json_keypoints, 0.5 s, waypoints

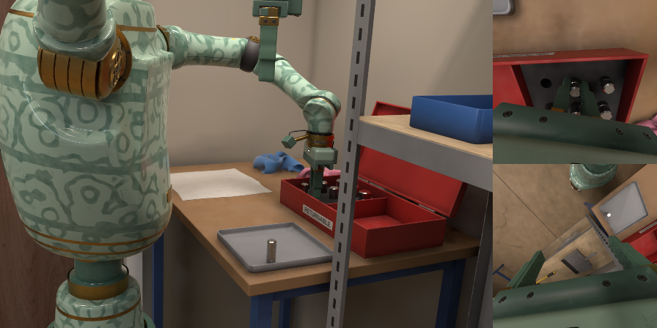R 327 -250 389, 0 0 -100, 0 100 0, 110. L 476 244 54, 0 0 -100, -16 99 0, 17. Base. Camera 311 -1039 449, -1 97 -25, 100 2 5
{"right": {"points": [327.1, -250.1, 509.3, 327.0, -315.1, 389.2, 327.0, -185.1, 389.3]}, "left": {"points": [476.1, 244.0, 174.0, 472.6, 262.2, 54.0, 478.6, 225.7, 54.0]}, "base": [0.0, 0.0, 0.000]}

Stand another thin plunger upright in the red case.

{"left": {"points": [475.7, 244.0, 169.1, 473.7, 253.8, 49.1, 477.0, 234.1, 49.1]}, "base": [0.0, -0.1, 0.000]}
